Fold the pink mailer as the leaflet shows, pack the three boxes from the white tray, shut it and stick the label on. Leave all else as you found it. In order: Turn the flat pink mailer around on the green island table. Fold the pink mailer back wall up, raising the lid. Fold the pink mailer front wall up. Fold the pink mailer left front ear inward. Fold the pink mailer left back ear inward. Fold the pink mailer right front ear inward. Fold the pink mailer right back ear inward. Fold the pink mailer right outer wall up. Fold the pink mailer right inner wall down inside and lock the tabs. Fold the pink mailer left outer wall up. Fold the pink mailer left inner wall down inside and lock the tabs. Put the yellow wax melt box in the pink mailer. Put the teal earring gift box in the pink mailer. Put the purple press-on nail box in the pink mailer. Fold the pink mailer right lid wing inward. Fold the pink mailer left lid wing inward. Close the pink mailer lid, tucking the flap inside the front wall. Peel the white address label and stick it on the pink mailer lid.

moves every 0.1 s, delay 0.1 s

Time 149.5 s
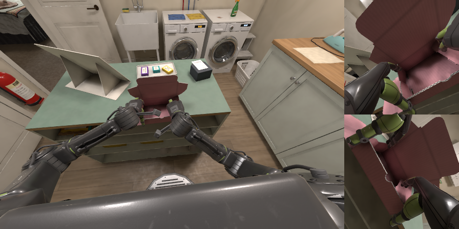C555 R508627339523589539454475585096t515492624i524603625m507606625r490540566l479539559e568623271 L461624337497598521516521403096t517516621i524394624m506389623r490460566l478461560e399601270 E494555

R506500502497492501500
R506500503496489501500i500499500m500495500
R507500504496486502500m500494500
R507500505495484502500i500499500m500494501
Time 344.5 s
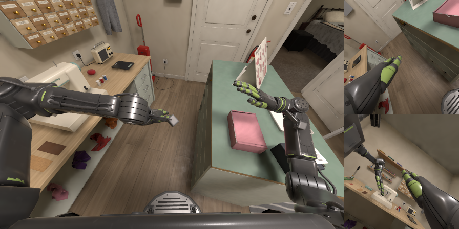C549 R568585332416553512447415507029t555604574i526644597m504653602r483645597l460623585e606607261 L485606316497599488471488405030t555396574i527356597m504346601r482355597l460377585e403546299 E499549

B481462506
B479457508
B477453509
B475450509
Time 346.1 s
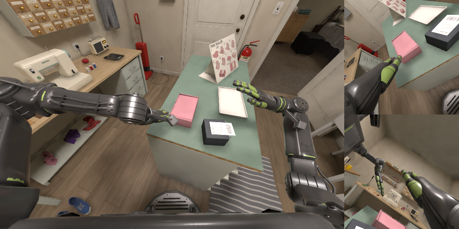C549 R567585333416553512448415507029t555604574i526644597m504653602r483645597l460623585e604607263 L484605317496599488471488405030t555396574i527356597m504346601r482355597l460377585e401546300 E499549

B479457508
B482463507
B484468506
B487474504
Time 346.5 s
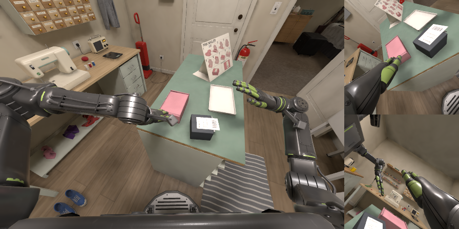C549 R567585333416553512448415507029t555604574i526644597m504653602r483645597l460623585e604607263 L484605317496599488471488405030t555396574i527356597m504346601r482355597l460377585e401546300 E499549

B490480503
B493487502
B497494502
hold
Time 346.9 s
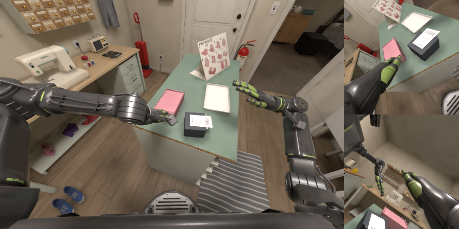C549 R567585333416553512448415507029t555604574i526644597m504653602r483645597l460623585e604607263 L484605317496599488471488405030t555396574i527356597m504346601r482355597l460377585e400546300 E499549

hold
hold
hold
hold
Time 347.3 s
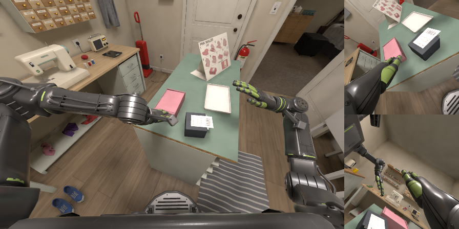C549 R568585333416553512448415507029t555604574i526644597m504653602r483645597l460623585e605607262 L485606317497599488471488405030t555396574i527356597m504346601r482355597l460377585e402546299 E499549

E490503
E467509
E442516
E430519
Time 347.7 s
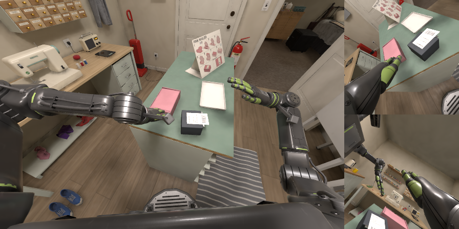C551 R551584343415553499447415499029t555604574i526644597m504653602r483645597l460623585e598606278 L472605314498599488486488402030t555396574i527356597m504346601r482355597l460377585e392545285 E491551

E441516
hold
hold
hold
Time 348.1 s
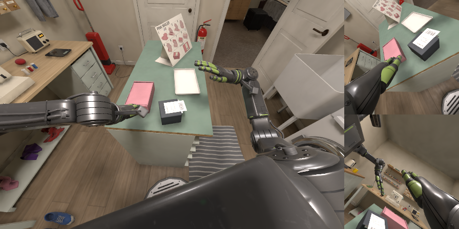C554 R532583350416553485448415491029t555604574i526644597m504653602r483645597l460623585e589605294 L458604309500599488502488401030t555396574i527356597m504346601r482355597l460377585e385544267 E481554

hold
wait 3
Rt503498501i500498502
Rt519481512i500490511m501494506r500491508l500499502
Rt522452530i499479519m501480515r502452523l501483513
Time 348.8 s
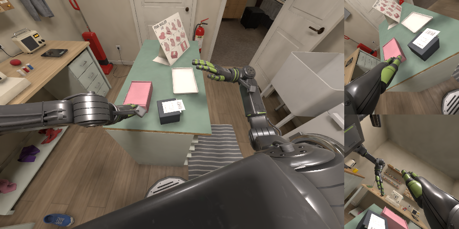C554 R532583350416553485448415491031t560601576i526641600m504652604r483643599l460623585e589605294 L458604309500599488502488401030t555396574i527356597m504346601r482355597l460377585e385544267 E481554

Rt501424544i498470522m502464520r505409505l510440516
Rt457409540i498472517m502462516r507409466l517420486
Rt445427522m501475508r506444447l515438463
Rt457457506i499492504m500487503r503483461l512474462
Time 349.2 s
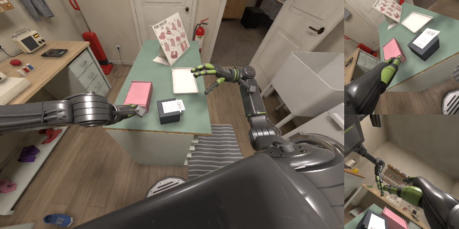C554 R532583350416553485448415491079t552518624i524611622m506614624r489546592l470549592e589605294 L458604309500599488502488401030t555396574i527356597m504346601r482355597l460377585e385544267 E481554

Rt480480498
Rr500500496l502500493
Rt493500500i500498501m500498500l501500495
R499500499t494515501i500488502m500488500
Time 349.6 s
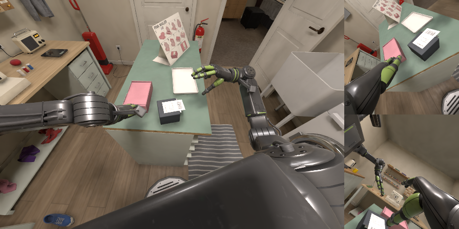C554 R532583350416553485448415491096t520489623i524606624m506606625r490540567l479539562e589605294 L458604309500599488502488401030t555396574i527356597m504346601r482355597l460377585e385544267 E481554

R498502500t496516501i500488501
R498504502500499500500i500487500m500488500
R498507503t500509500i500491500m500488500
R498510504500498500500t500512500i500489500m500488500
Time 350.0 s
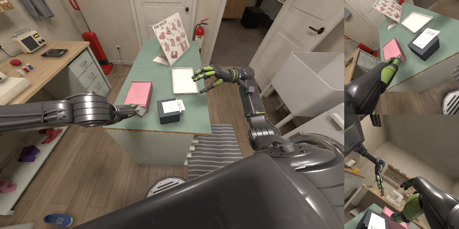C554 R532585351416553484448415490073t515505625i524592625m506593625r490540566l479539559e588605295 L458604309500599488502488401030t555396574i527356597m504346601r482355597l460377585e385544267 E481554

R498511505t500514500i500488500m500488500
R499511505500498500500i500490500m500488500
R498511505t500509500i500488500m500488500
R498511505501499499500t500499500i500499500m500499500
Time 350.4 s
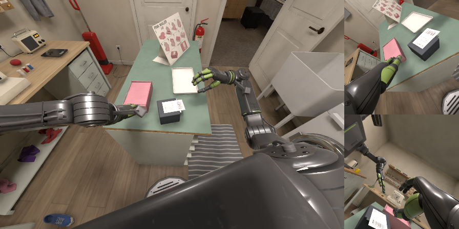C554 R531591354417552482449415489045t515518625i524579626m506578626r490540566l479539559e585605298 L458604309500599488502488401030t555396574i527356597m504346601r482355597l460377585e385544267 E481554

R498510505501498499500t500510498i500494499m500495498r500500499l500500499
R499510505t500503500i500495500m500495500r500499500l500500501
R498510505500499500500i500495500m500495500
R498508504500499500500t500498500i500499500m500499500r500500501l500500501
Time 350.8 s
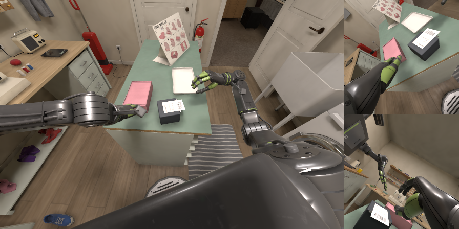C554 R531596357417553480449415488032t515524624i524571625m506570625r490540566l479539560e583604301 L458604309500599488502488401030t555396574i527356597m504346601r482355597l460377585e385544267 E481554

R499505502t501514497i499493499m500495498r500501498l500501498
R499502500t500503500i500498500m500499500r500501500l500500499
R499500499t500509498i500495499m500495499r500500498l501500498
Rt499493501i501503500m500502501r500500501l501500501
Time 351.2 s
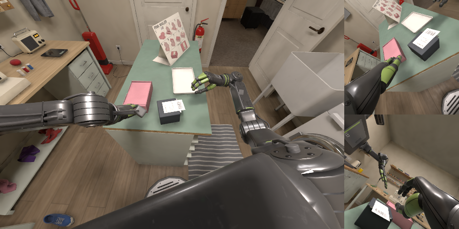C554 R531598358418553480449415487022t516530623i523567625m506568624r490541565l478539559e582604301 L458604309500599488502488401030t555396574i527356597m504346601r482355597l460377585e385544267 E481554

hold
Ri500503501l500500501
R499502498
R497507497
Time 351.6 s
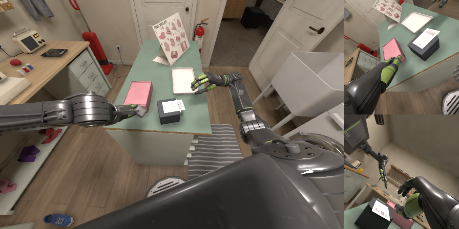C554 R531598358418553480449415487030t515525624i524570625m506569625r490541566l479539559e582604301 L458604309500599488502488401030t555396574i527356597m504346601r482355597l460377585e385544267 E481554

R495515496
R493523496
R491529495
R490532494
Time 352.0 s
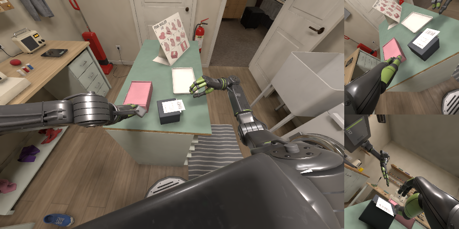C554 R529607357417553480449415487030t515524624i524569626m506570625r490541566l479539559e579607300 L458604309500599488502488401030t555396574i527356597m504346601r482355597l460377585e385544267 E481554

R488529494
R486524494
R484515494
R482507494
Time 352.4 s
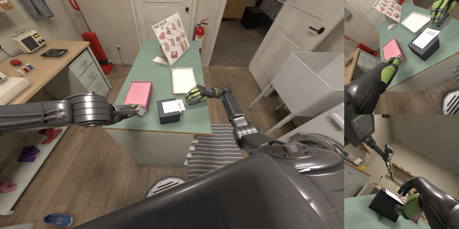C554 R523619355417553480449415487030t515524624i524569626m506570625r490541566l479539559e575610298 L458604309500599488502488401030t555396574i527356597m504346601r482355597l460377585e385544267 E481554

R482502494e497504496
R483500494
R487498496 L499499499
R491498497
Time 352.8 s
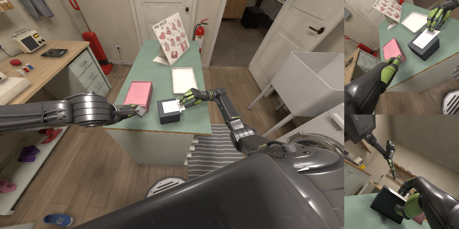C554 R516620353418553480449415487030t515524624i524569626m506570625r490541566l479539559e574612297 L458604309500599488502488401030t555396574i527356597m504346601r482355597l460377585e385544267 E481554

R495499498
R498499498
hold
hold
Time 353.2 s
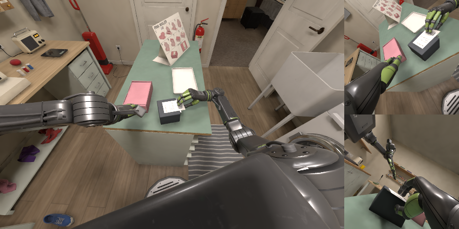C554 R514620353418553480449415487030t515524624i524569626m506570625r490541566l479539559e573612296 L458604309500599488502488401030t555396574i527356597m504346601r482355597l460377585e385544267 E481554

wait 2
Rt500504500i500494499m500496500
Ri500494499
Rt500504500i500495500m500496500
Rt500503500i500497500m500496500
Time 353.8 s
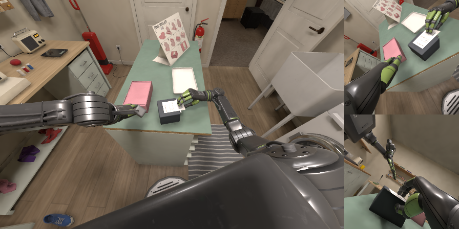C554 R514620353418553480449415487022t515528624i524564625m506566625r490541566l479539559e573612296 L458604309500599488502488401030t555396574i527356597m504346601r482355597l460377585e385544267 E481554

Rt500503500i500497500m500496500
Rt500503500i500496500m500496500
Rt500503500i500496500m500496500
Rt500503500i500496500m500496500
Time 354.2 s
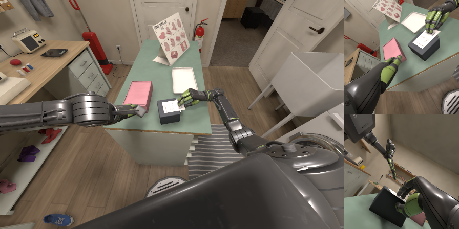C554 R514620353418553480449415487015t515531624i524561625m506561625r490541566l479539559e573612296 L458604309500599488502488401030t555396574i527356597m504346601r482355597l460377585e385544267 E481554

Rt500504500i500501500m500495500
Rt500501500i500499500m500499500
Rt501505498i499496498m500497498r500500499l500500499
Ri499496499r500500497l500500498
